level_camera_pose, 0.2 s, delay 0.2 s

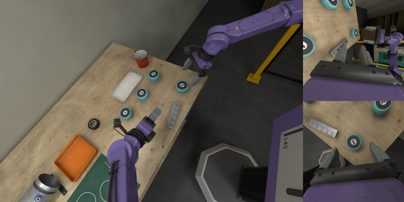R 82 584 424, -48 87 -12, -25 0 97, 94. L -84 530 209, 39 49 78, 58 -79 20, 40. Camera 691, -16 88 45, 98 18 0
R520646356452587488475500597094 L479633302539549578558421520040

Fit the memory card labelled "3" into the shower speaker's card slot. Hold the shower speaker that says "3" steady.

R523640357453587488475500597094
